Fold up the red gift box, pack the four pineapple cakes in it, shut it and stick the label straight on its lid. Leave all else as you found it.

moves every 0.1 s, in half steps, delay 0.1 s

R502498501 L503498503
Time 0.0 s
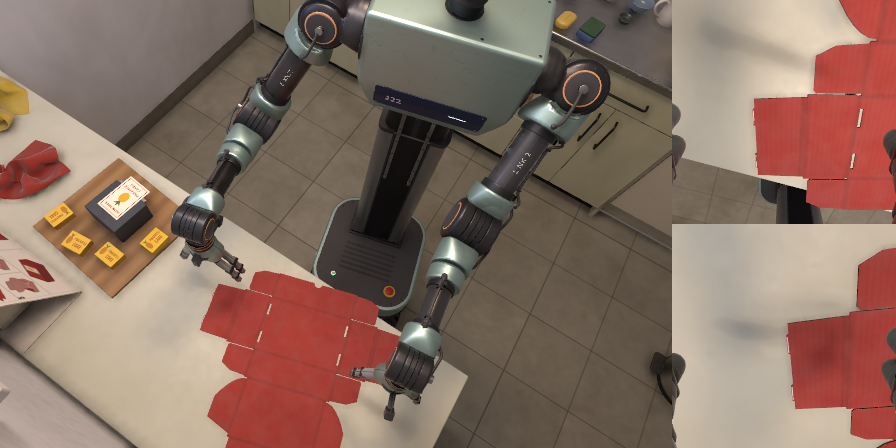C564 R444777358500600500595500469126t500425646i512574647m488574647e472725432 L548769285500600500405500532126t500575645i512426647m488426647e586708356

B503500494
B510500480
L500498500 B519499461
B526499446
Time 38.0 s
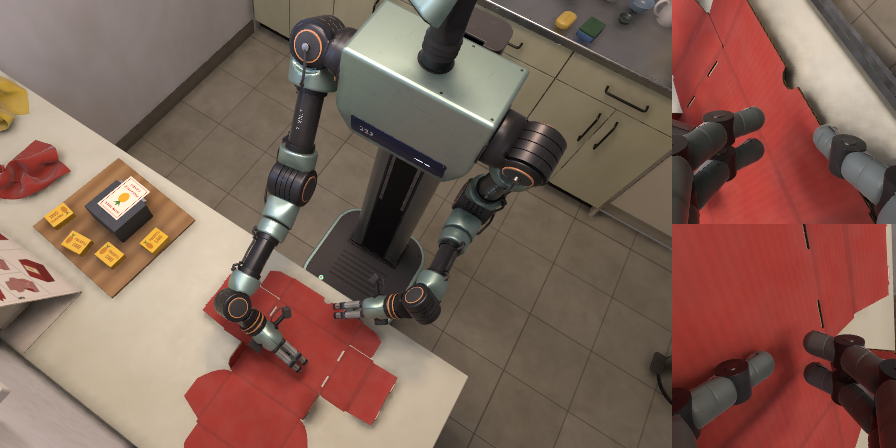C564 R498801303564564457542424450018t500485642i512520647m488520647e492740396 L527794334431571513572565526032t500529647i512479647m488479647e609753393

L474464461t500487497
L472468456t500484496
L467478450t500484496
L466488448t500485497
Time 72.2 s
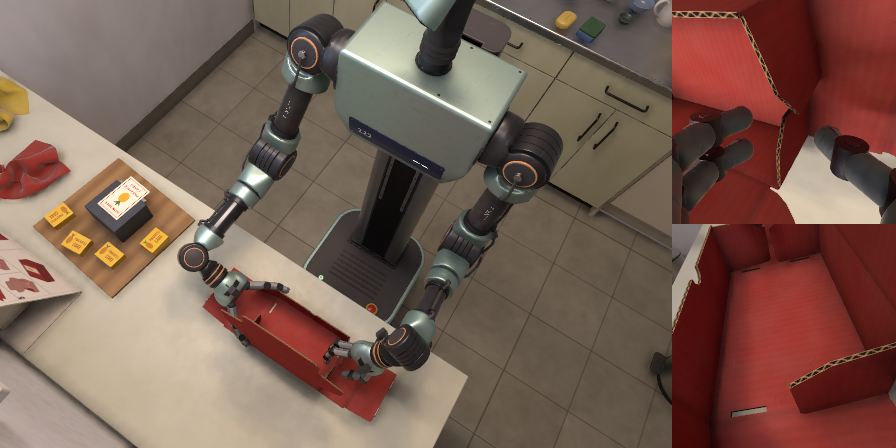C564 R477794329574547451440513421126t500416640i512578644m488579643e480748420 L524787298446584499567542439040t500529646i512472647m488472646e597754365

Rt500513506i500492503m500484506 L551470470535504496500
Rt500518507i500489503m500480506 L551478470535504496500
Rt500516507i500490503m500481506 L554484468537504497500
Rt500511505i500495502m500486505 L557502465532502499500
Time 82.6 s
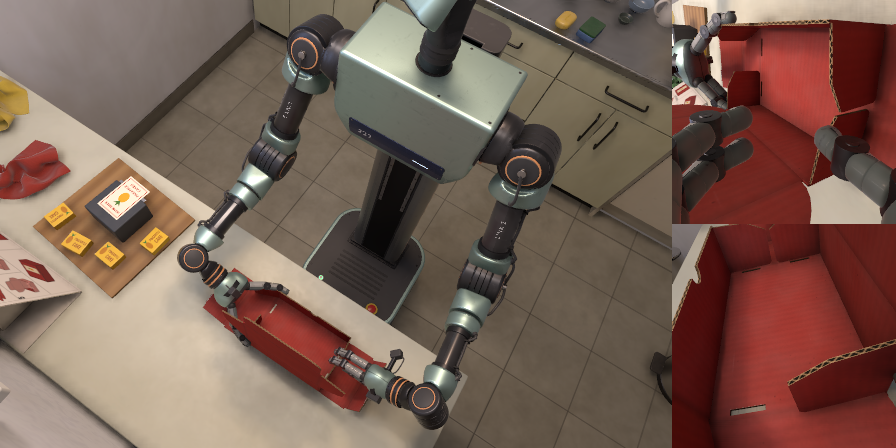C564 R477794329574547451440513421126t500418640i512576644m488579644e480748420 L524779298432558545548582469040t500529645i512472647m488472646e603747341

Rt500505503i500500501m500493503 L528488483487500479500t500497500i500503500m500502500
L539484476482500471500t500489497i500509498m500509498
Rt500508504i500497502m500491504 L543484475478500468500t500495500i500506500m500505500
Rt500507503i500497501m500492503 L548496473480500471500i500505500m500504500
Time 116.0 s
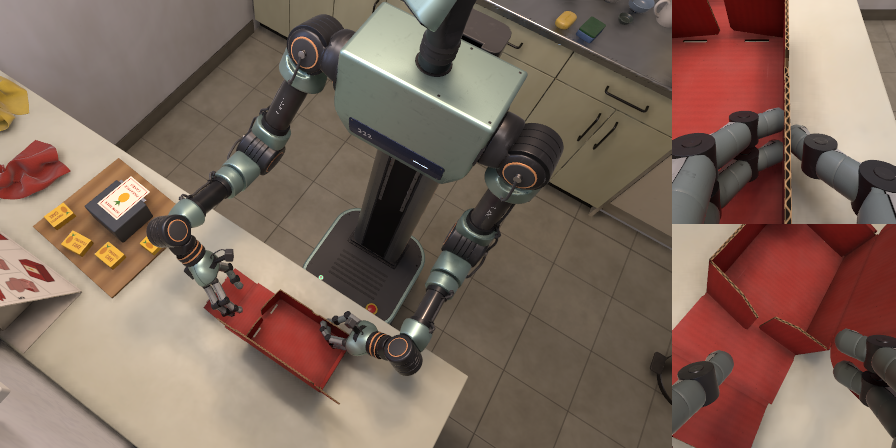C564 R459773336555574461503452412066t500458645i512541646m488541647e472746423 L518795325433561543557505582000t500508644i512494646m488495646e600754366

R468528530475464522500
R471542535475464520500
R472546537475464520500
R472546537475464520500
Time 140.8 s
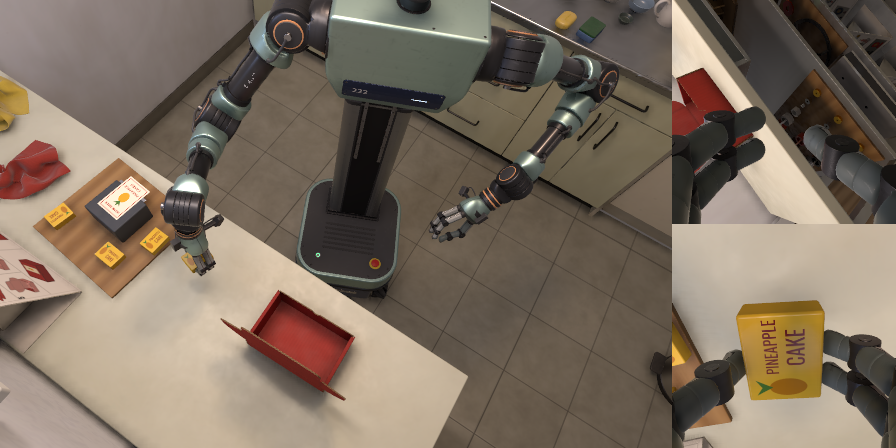C564 R435772359491599493566501425044t500469645i512530647m488530646e444738440 L593782384431563464570571491025t500522645i512480647m488480647e676709461

B506521517
B509537529
B511551539
B512558545
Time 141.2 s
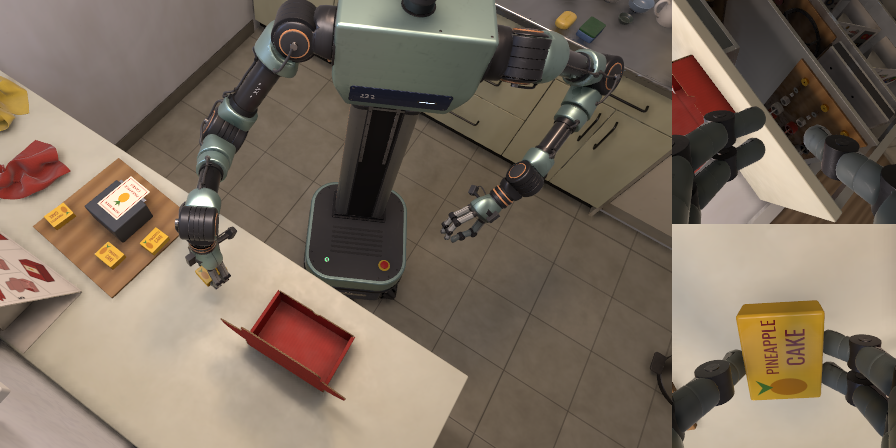C564 R448773349494600492571499429044t500469645i512530647m488530646e453738431 L605781383435564460572570495025t500522645i512480647m488480647e684709463

B513561547
B513559546
B512554543
B509545536
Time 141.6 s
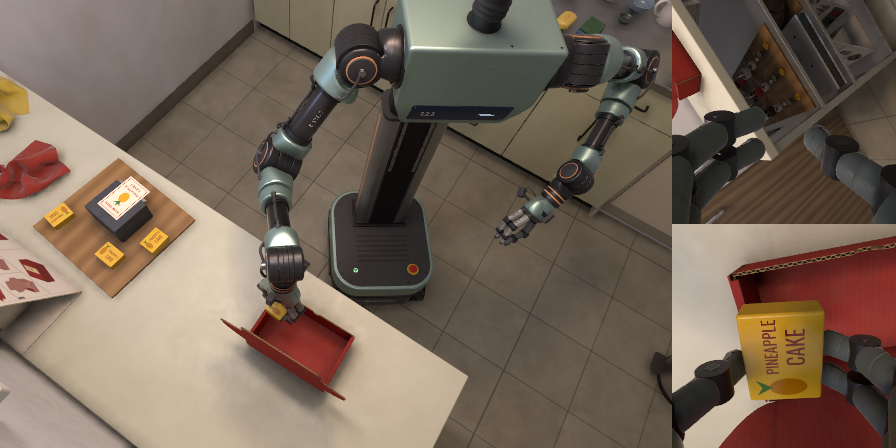C564 R491772328493599492579500439044t500469645i512530647m488530646e482738410 L642782382440564452571571504025t500522645i512480647m488480647e707709473

B507533527
B504519515
hold
hold
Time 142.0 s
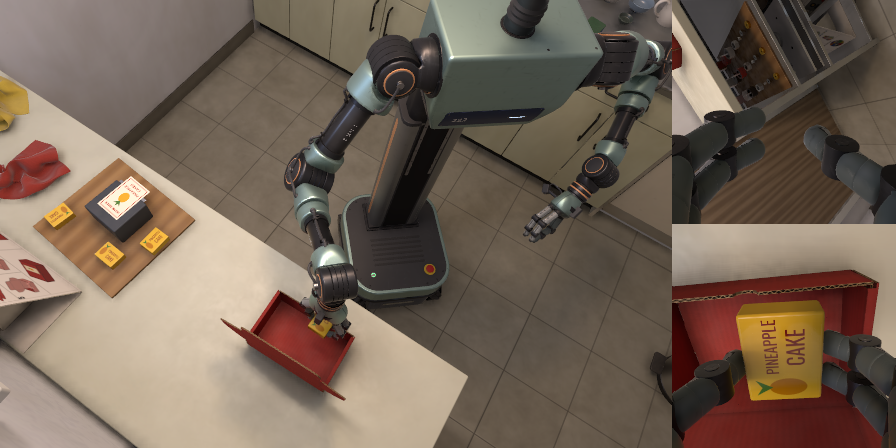C564 R513772320493599491583501445044t500469645i512530647m488530646e501738400 L660782384443563448570571509025t500522645i512480647m488480647e720709480

hold
hold
hold
hold
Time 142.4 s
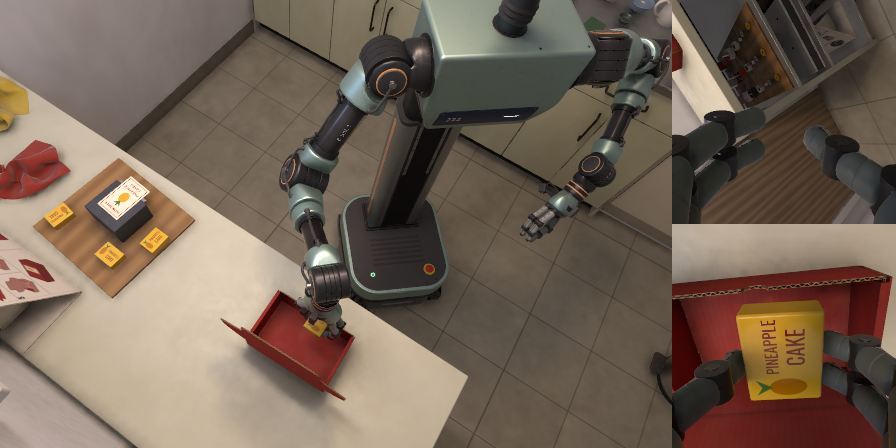C564 R510773320494599491583500445044t500469645i512530647m488530646e500738400 L657781384443564448571570509025t500522645i512480647m488480647e720709480

hold
hold
hold
hold
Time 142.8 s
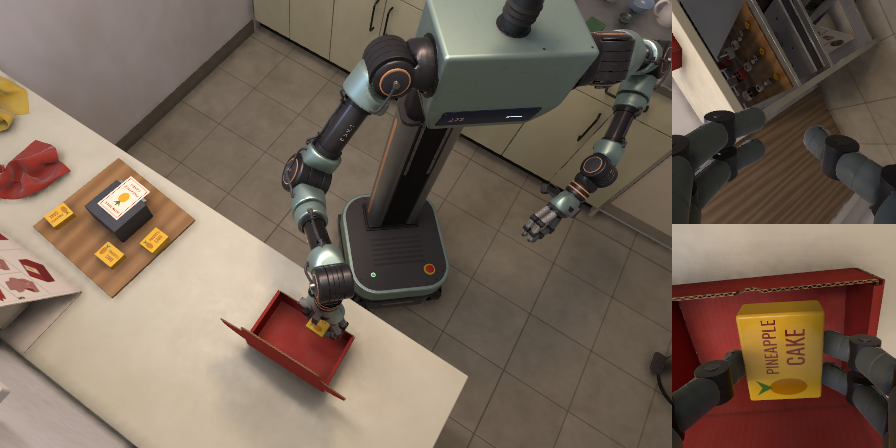C564 R511772320494599491583500445044t500469645i512530647m488530646e501738400 L658781384443564448571570509025t500522645i512480647m488480647e720709480

R487512473500498500500
R474524442500496500500
R468532427500494500500
R469536432
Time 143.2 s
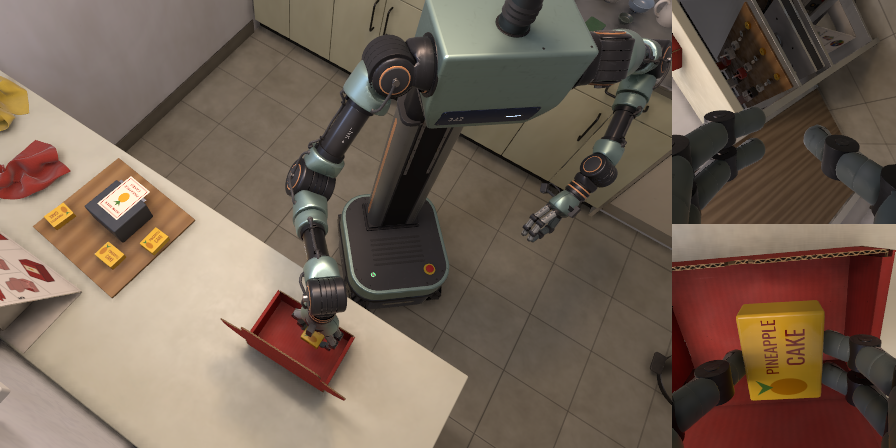C564 R507776313494599492584500446044t500469645i512530647m488530646e503738396 L658781384443564448571570509025t500522645i512480647m488480647e720709480

R477550453
R485560474498498499500
R493568489
R495564496
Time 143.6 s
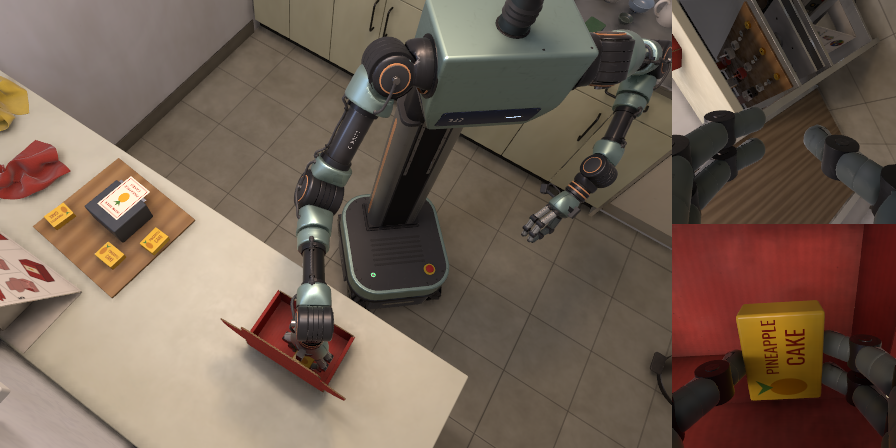C564 R503787304495600492585500448044t500469645i512530647m488530646e508737388 L658781384443564448571570509025t500522645i512480647m488480647e720709480

R498560499499500502500
R499548498
R499534498
R498522499
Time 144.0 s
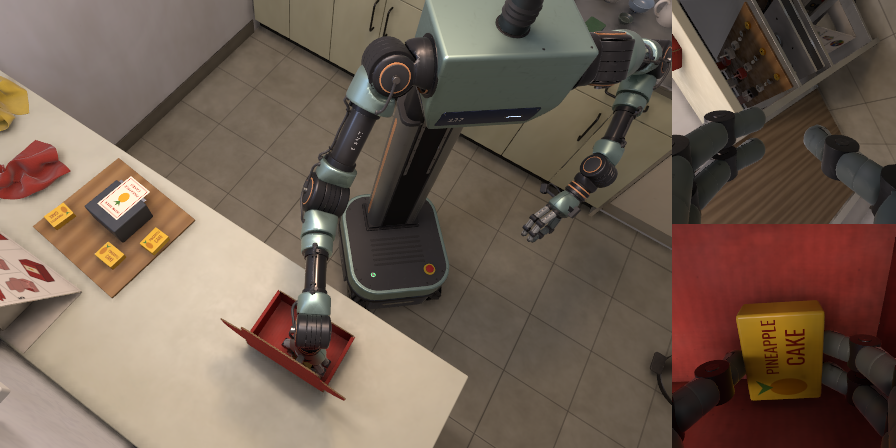C564 R503799303495599492585500448044t500469645i512530647m488530646e512738387 L658781384443564448571570509025t500522645i512480647m488480647e720709480

R498508499
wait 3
R499500502t500504499i500496499m500497499
Rt500501500i500500501m500499500
Rt500498500i500502500m500502500
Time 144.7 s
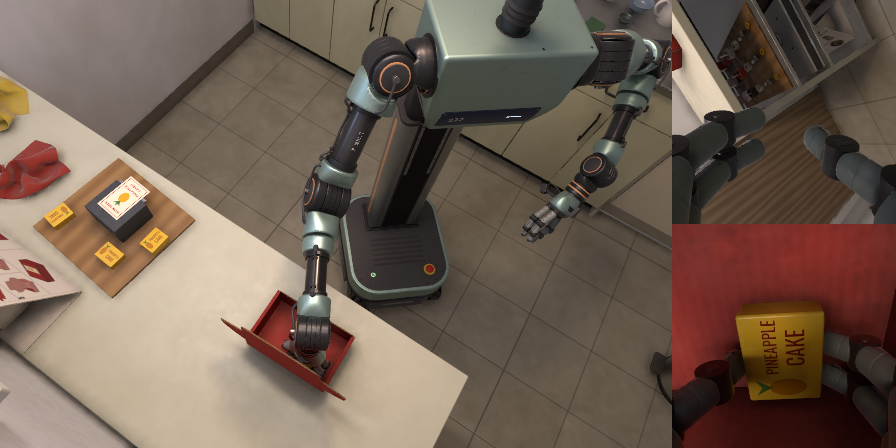C564 R502801303494599491585500448045t500468645i512530647m488530646e513738387 L658781384443564448571570509025t500522645i512480647m488480647e720709480

Rt500497500i500503500m500503500
Rt500497500i500504500m500504500
Ri500503500
Rt500498500
Ri500502500
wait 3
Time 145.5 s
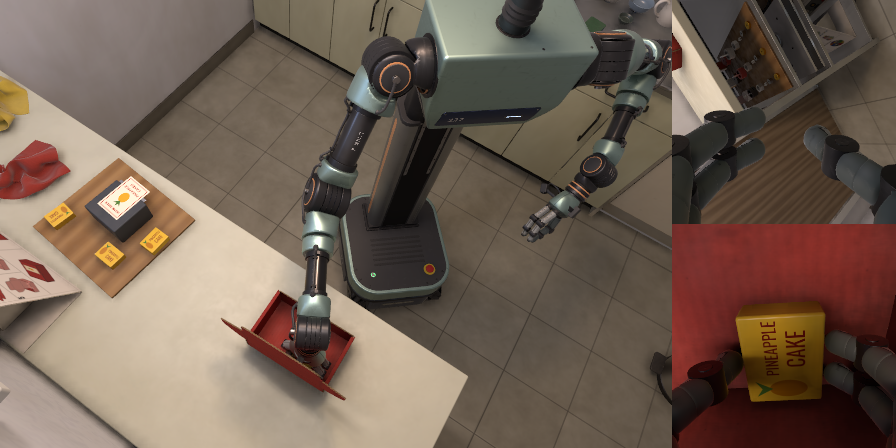C564 R502802303494599491585500448053t500464645i512535647m488534646e513738387 L658781384443564448571570509025t500522645i512480647m488480647e720709480

R501470504
R502442507
R503414509
R502404513
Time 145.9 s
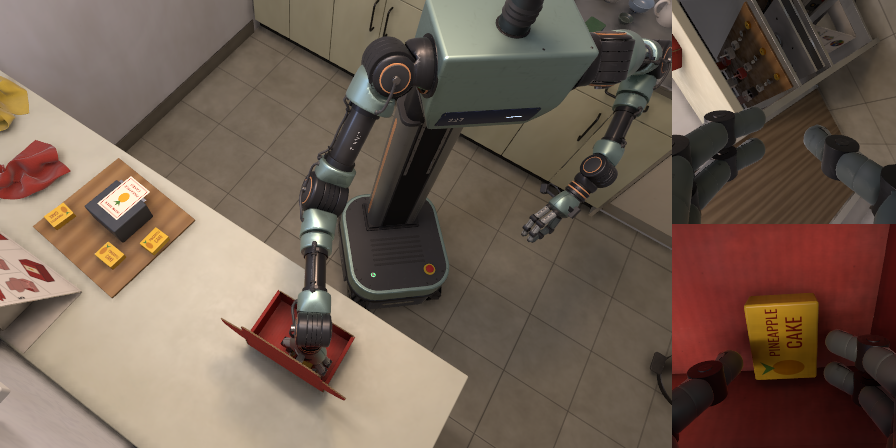C564 R503794303494599491585500448053t500464645i512535647m488534646e511738388 L658781384443564448571570509025t500522645i512480647m488480647e720709480

R487408523500496500500
R468424536500490500500
R439454555501482498500
R424478565501478498500
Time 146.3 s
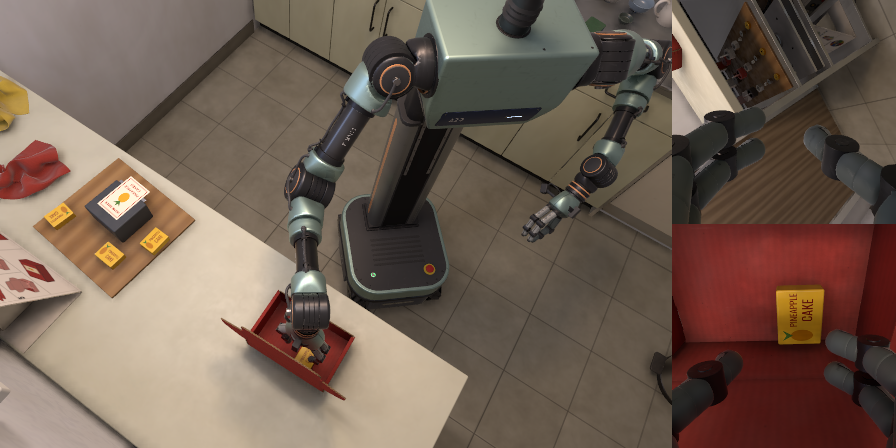C564 R499777309494599490588500452053t500464645i512535647m488534646e503735391 L658781384443564448571570509025t500522645i512480647m488480647e720709480

R446494546
R480498519
hold
R502498499502498501500
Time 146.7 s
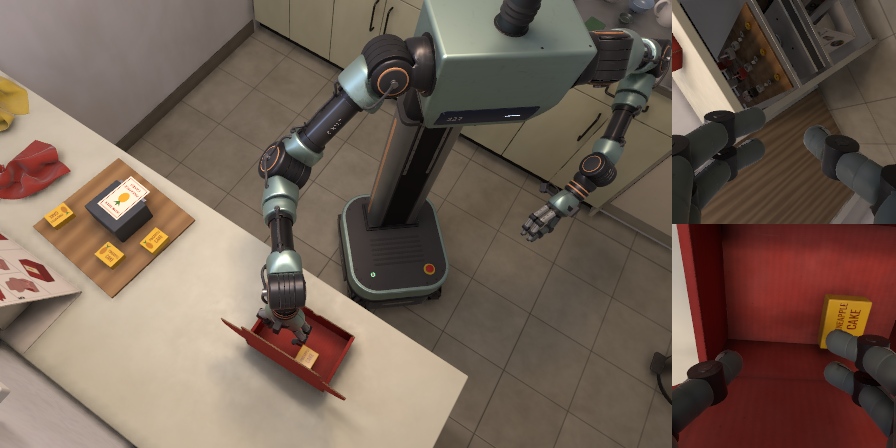C564 R490776316496599490591500459053t500464645i512535647m488534646e489729400 L657781385443564448571570509025t500522645i512480647m488480647e720709480

hold
R499498502500500500500
hold
B497494497
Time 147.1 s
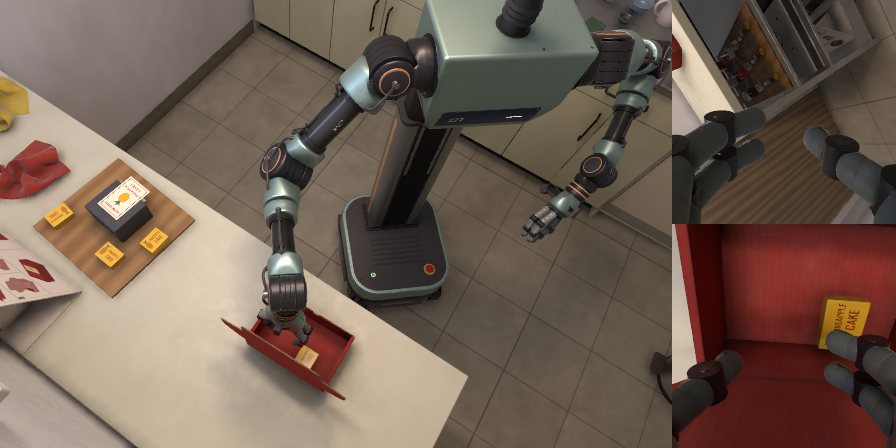C564 R490776316496599491592500460053t500464645i512535647m488534646e489729400 L658781384443564448571570509025t500522645i512480647m488480647e720709480

B492483493
B486470488
R490502505 B481459483
B477450479
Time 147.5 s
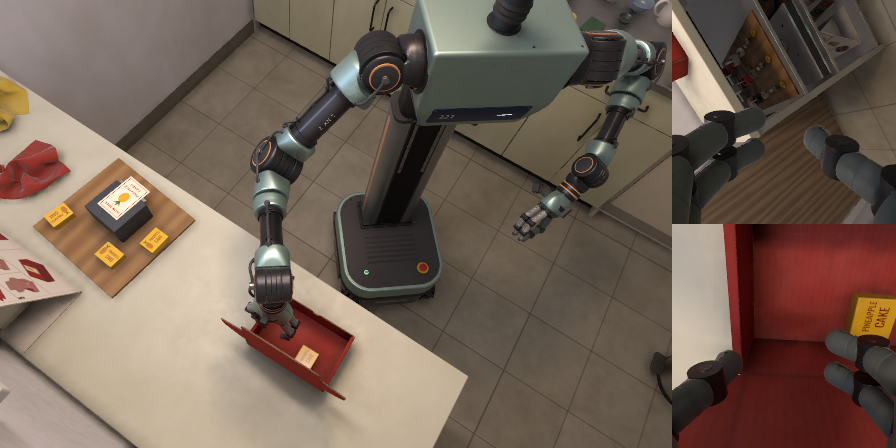C564 R479775321495599491591501457053t500464645i512535647m488534646e482729404 L649782385441563450570571507025t500522645i512480647m488480647e714709480

B474444477
B473442475
B472441475
B474444476
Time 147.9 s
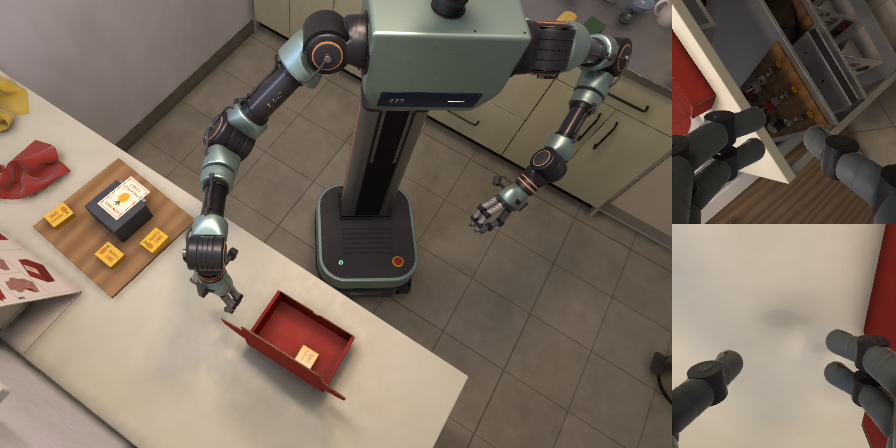C564 R445776338495599491587500451053t500464645i512535647m488534646e455729420 L618781391439564454571570502025t500522645i512480647m488480647e692709481

B477450479
B480458481
B484467486
B490479491
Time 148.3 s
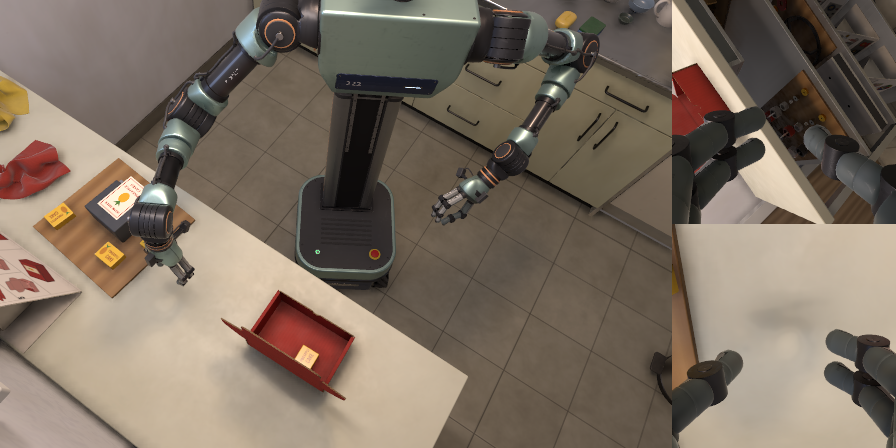C564 R417776355495599491584500446053t500464645i512535647m488534646e432729436 L593781397436564457571570498025t500522645i512480647m488480647e672709482

B496491496
B498492496
B496483493
B492468488
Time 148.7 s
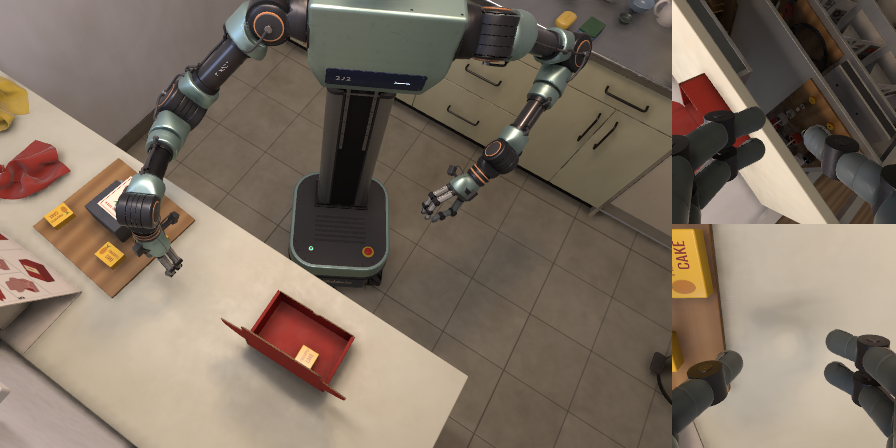C564 R412775359494599491583500445053t500464645i512535647m488534646e425730442 L588782398435564458571570497025t500522645i512480647m488480647e666709482

B489456484
B486446480
B484440478
B482436476
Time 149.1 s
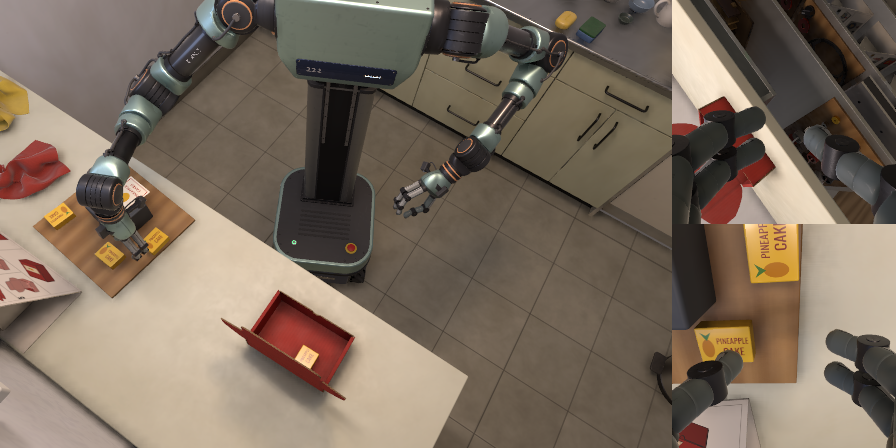C564 R386776372494599492581500441053t500464645i512535647m488534646e407729452 L565781402433564461571570493025t500522645i512480647m488480647e650709482

B483436476
B483438476
B484442478
B486450481
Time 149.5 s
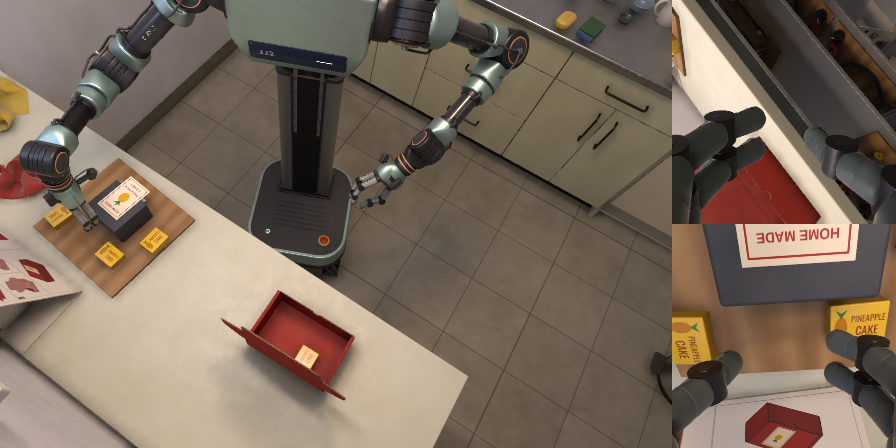C564 R355776391493599492576500435053t500464645i512535647m488534646e380729469 L535781409431564466570570489025t500522645i512480647m488480647e624709483

B490460485
B493473489
B496486494
hold
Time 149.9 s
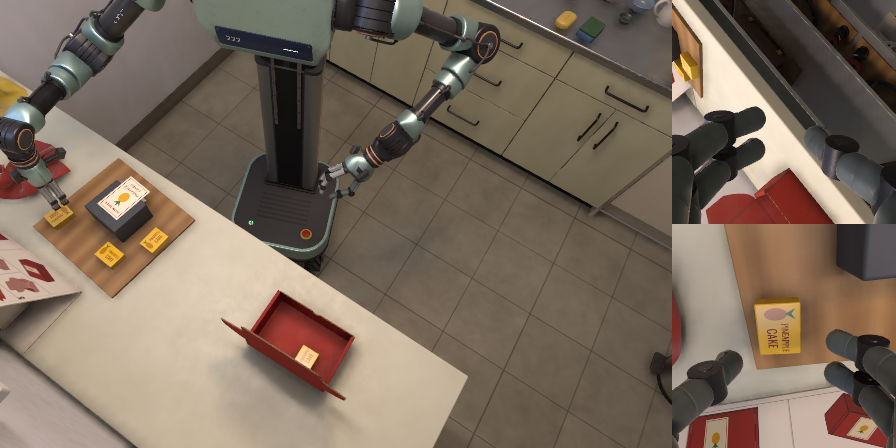C564 R335776404494599492574499432053t500464645i512535647m488534646e363729482 L516781414430564469570570486025t500522645i512480647m488480647e608709485

hold
hold
hold
hold
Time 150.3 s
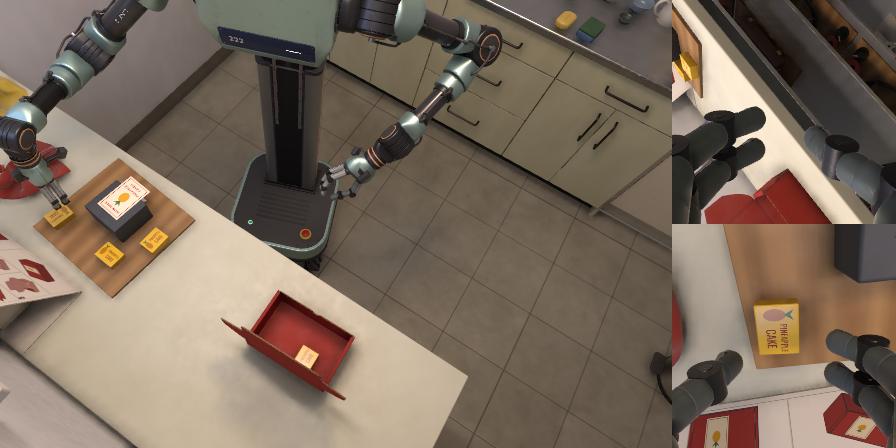C564 R337775403493599493574500432053t500464645i512535647m488534646e362730483 L518781414429564469570570486025t500522645i512480647m488480647e607709485

hold
hold
hold
R500502500t500499500i500501500m500501500
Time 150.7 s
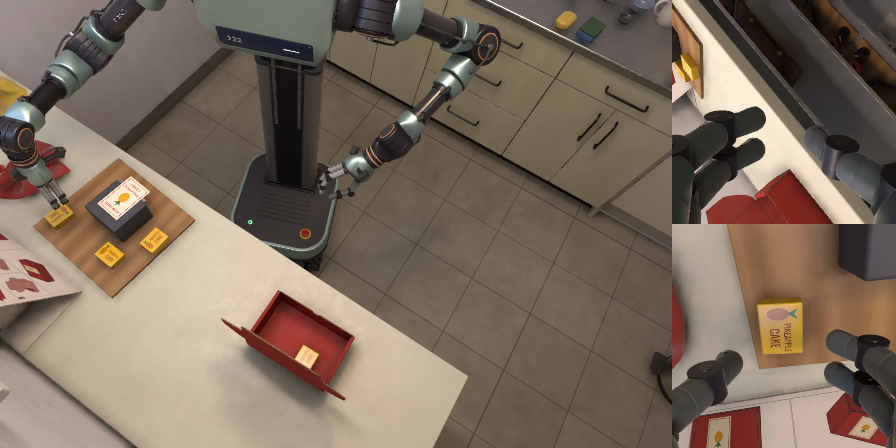C564 R336776403493599492574500432053t500464645i512535647m488534646e362729483 L517781414430564469570570486025t500522645i512480647m488480647e607709485

R486528492t500493500i500507500m500508500
R472554483
R476570484
R490572493
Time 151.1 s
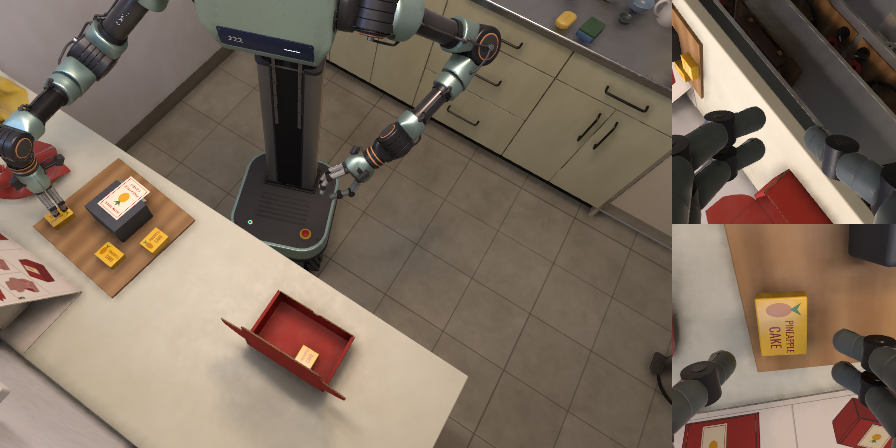C564 R332783401493600493574500432065t500459645i512540647m488540646e364731480 L517781414429564469570570486025t500522645i512480647m488480647e607709485

R499560502
R501544504
R501538504
R502534501
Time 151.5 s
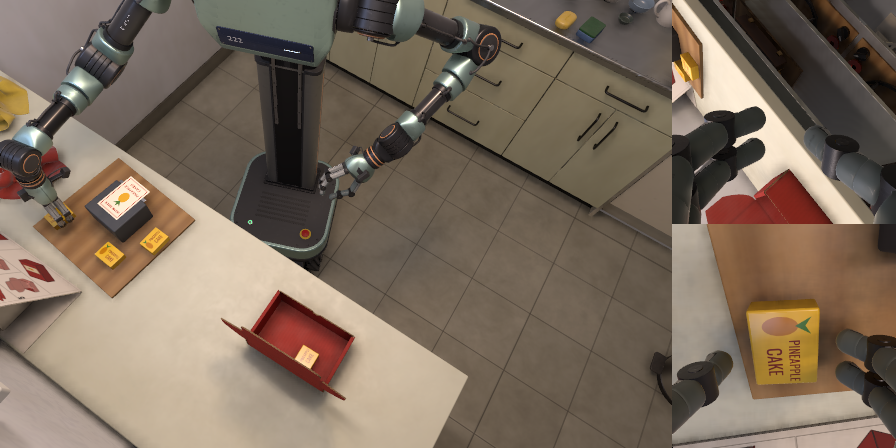C564 R332795401493599493574500432067t500457645i512542647m488542646e369734477 L517781414429564469570570486025t500522645i512480647m488480647e607709485

R502522501
hold
R499498502
hold
Rt500504500i500496500m500496500
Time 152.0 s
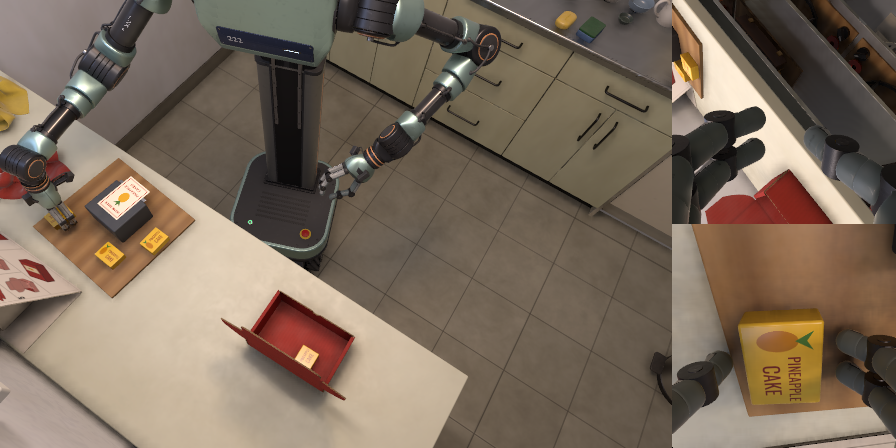C564 R332799400493599493574500432067t500457645i512542647m488542646e370735476 L517781414429564469570570486025t500522645i512480647m488480647e607709485

Rt500512500i500488500m500488500
Rt500512500
Rt500512500i500488500m500488500
Rt500502500i500498500m500498500
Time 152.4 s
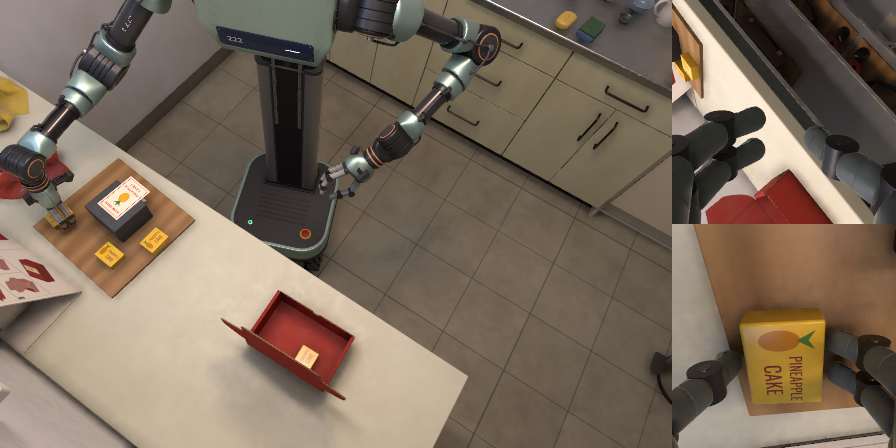C564 R332799400493599492574500432050t500466645i512533647m488534646e370735476 L517781414429564469570570486025t500522645i512480647m488480647e607709485

Rt500504499i500496499m500497500
Rt500508498i500494498m500495499
hold
Rt500509498i500493499m500493499
hold
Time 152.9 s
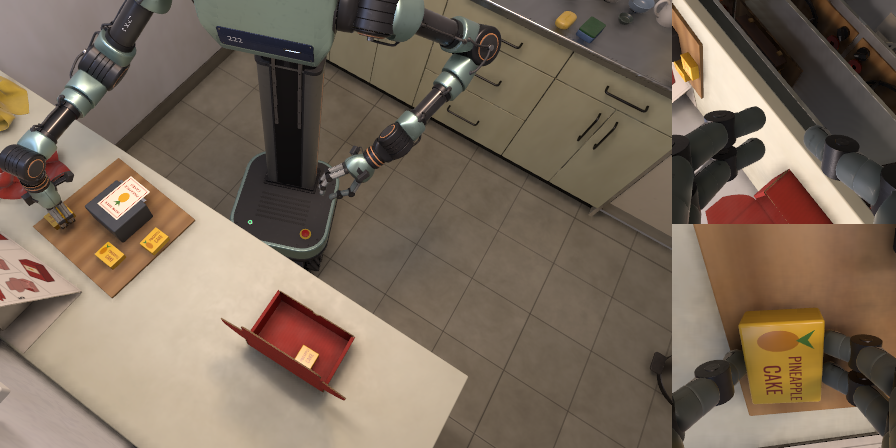C564 R332799400493599492574500432044t500469645i512530646m488531646e370735476 L517781414429564469570570486025t500522645i512480647m488480647e607709485

hold
R501470502
R501438502
R499408502
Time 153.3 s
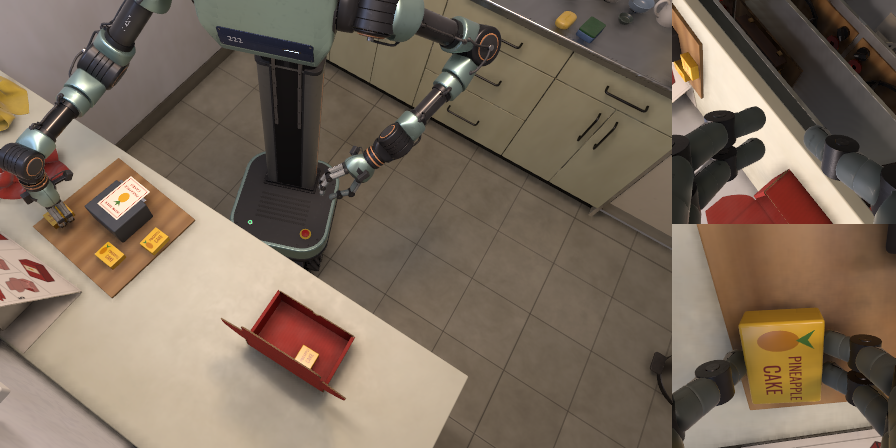C564 R332796400493599492574500432044t500469645i512530647m488530646e370735477 L517781414429564469570570486025t500522645i512480647m488480647e607709485

R505396506500502500500
R519406527500508500500
R541430552500514500500
R557458574500518500500
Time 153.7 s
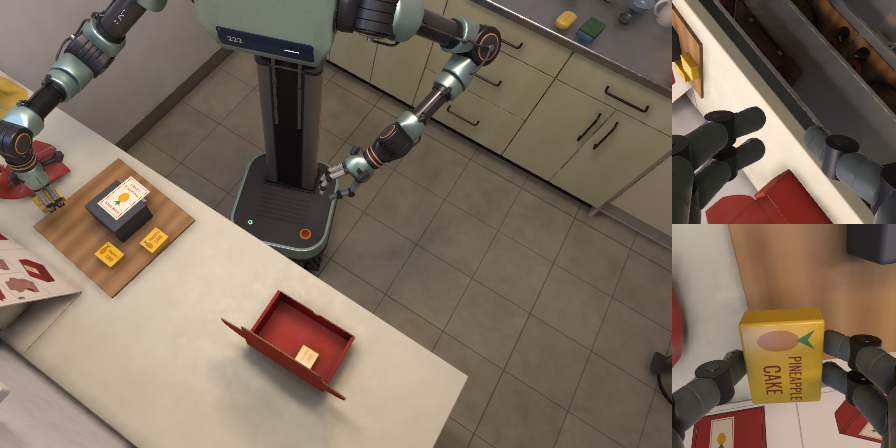C564 R334777404492599492571500430044t500469645i512530647m488530646e363730482 L517781414429564469570570486025t500522645i512480647m488480647e607709485

R565472582501520498500
R547488558
R520496523
R503500503501502498500
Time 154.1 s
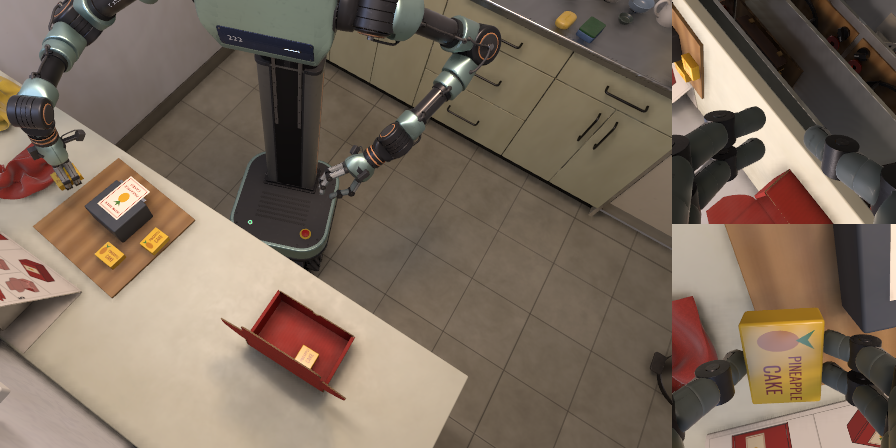C564 R345772417491599493564500423044t500469645i512530647m488530646e355721499 L517781415429564469570570486025t500522645i512480647m488480647e607709485

hold
hold
B500501500
B502507502
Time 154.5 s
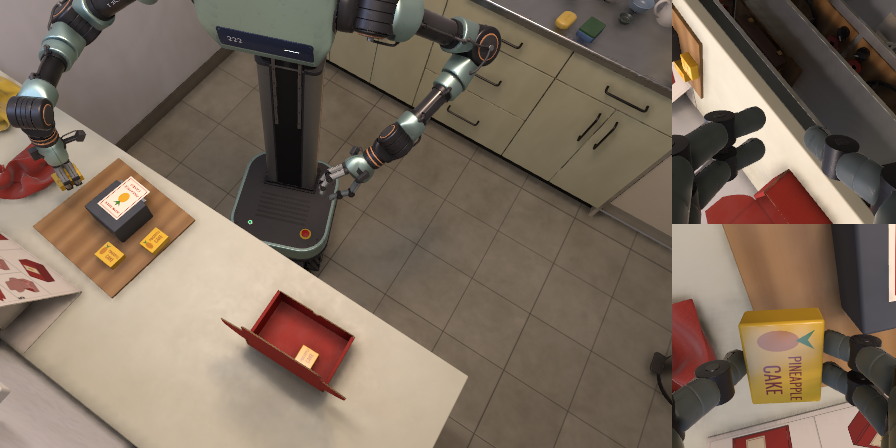C564 R345772416492599493563500423044t500469645i512530647m488530646e355721499 L517781414430564469570570486025t500522645i512480647m488480647e607709485

B504518507
B507531512
B510543517
B513553520
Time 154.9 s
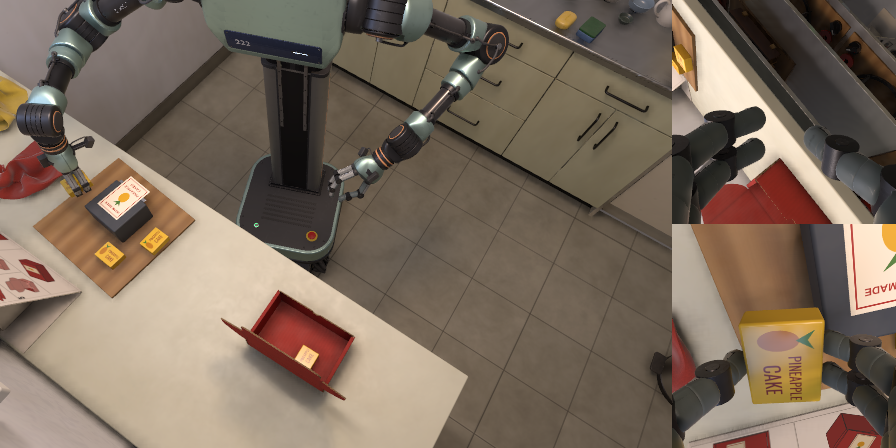C564 R354773410492599493565500424044t500469645i512530647m488530646e361721494 L526781412431564467570570487025t500522645i512480647m488480647e613709485

B514560523
B514564525
R499498502 B514565525
B514563524
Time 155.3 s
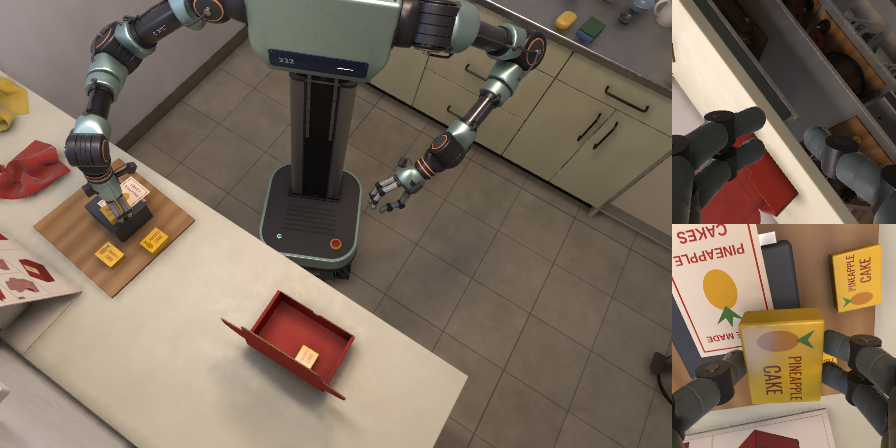C564 R384772390492599493570500429044t500469645i512530647m488530646e383721477 L556781404433564463571570492025t500522645i512480647m488480647e636709483

B513558523
B512550520
B509540516
B507528510
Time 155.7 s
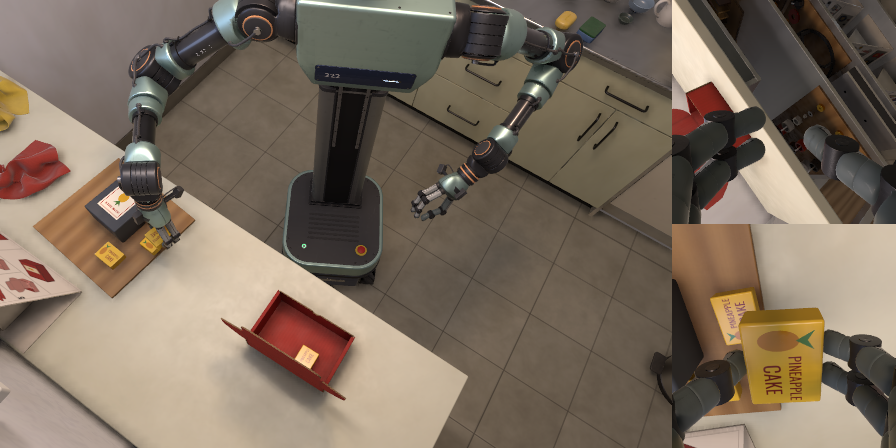C564 R413772375492599492574501433044t500469645i512530647m488530646e408721460 L584781399435564459571571497025t500522645i512480647m488480647e659709483

B503515506
B503507503
B505511505
B510524510
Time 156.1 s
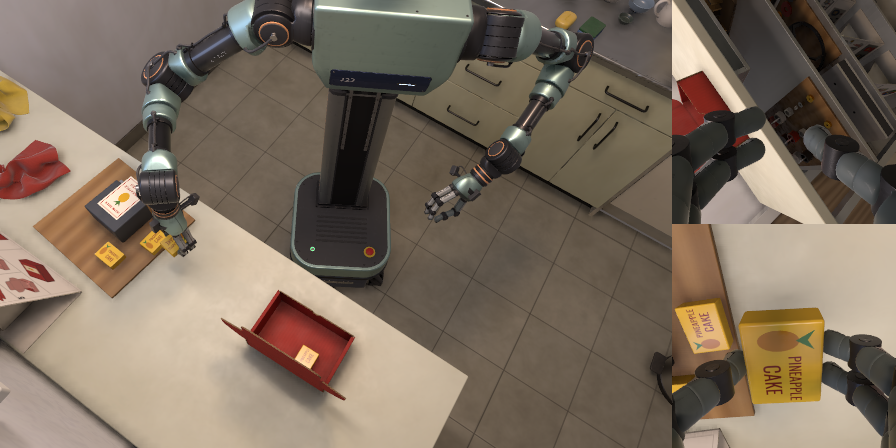C564 R420772371493599492575500434044t500469645i512530647m488530646e416721455 L591781398436564457571570498025t500522645i512480647m488480647e667709483

B515538515
B520548520
B524556523
B525561525
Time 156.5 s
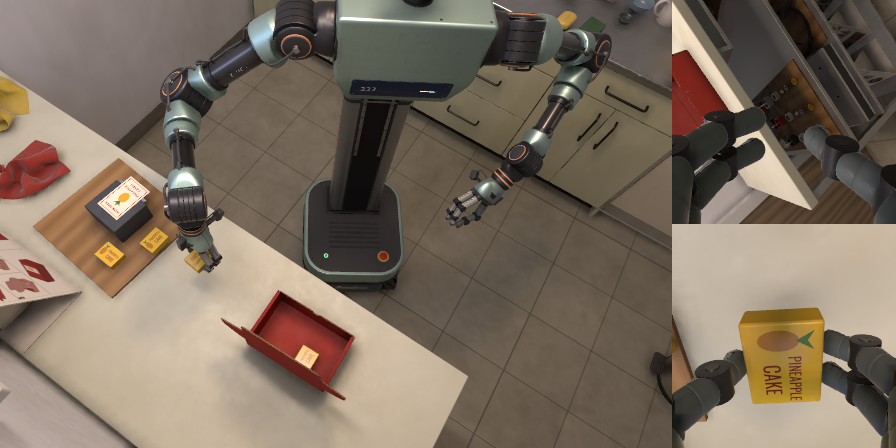C564 R441772359494599492578500438044t500469645i512530647m488530646e430721444 L610781394438564454571570501025t500522645i512480647m488480647e680709482

B525562525
B524560525
B523556524
B520549521
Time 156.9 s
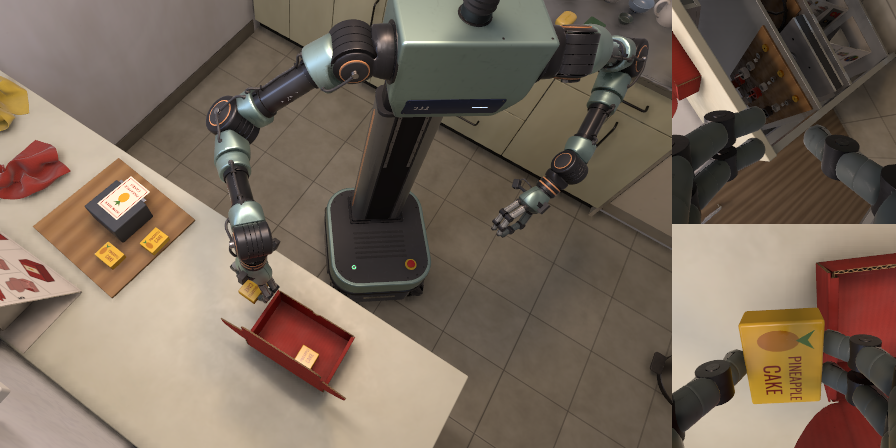C564 R475772340494599491583500444044t500469645i512530647m488530646e458721425 L641781387441564450571570506025t500522645i512480647m488480647e703709481

B517541517
B512529512
B507517507
hold
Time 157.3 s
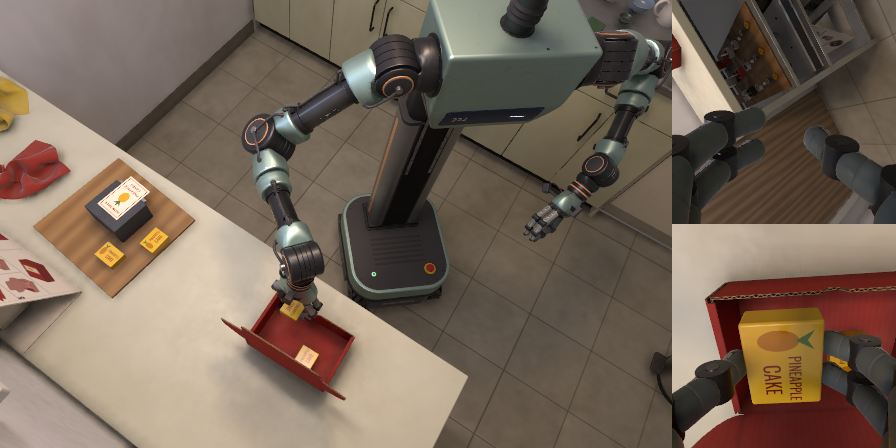C564 R497772330494599491585501448044t500469645i512530647m488530646e477721413 L661782385443564448570571509025t500522645i512480647m488480647e720709481

hold
hold
hold
hold
